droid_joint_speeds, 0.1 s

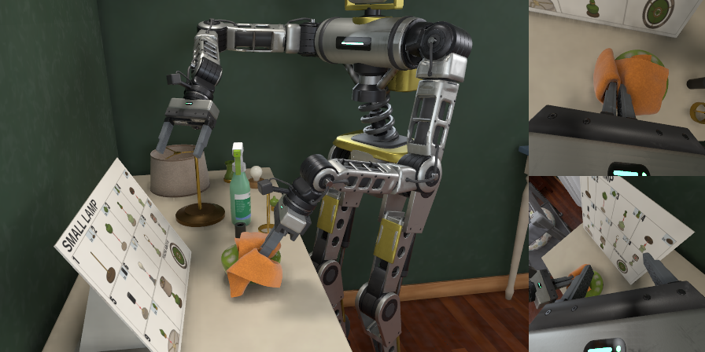R joints 95 34 -107 94 62 -41 -132, 590 -74 287, 60 33 -73, 48 -88 0, 88. L joints 14 5 -9 92 22 -76 152, 510 131 89, 43 -32 -84, -61 -79 -1, 5. Torso joints 461. Base. Camera 1020 807 570, -57 -75 -34, -79 61 -2

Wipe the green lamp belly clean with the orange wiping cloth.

[0.00, 0.00, 0.00, 0.00, 0.00, 0.00, 0.00, 0.20, -0.30, 0.05, 0.03, 0.29, 0.16, 0.05, -0.15, 1.00, 0.000, 0.000, 0.000, 0.00]
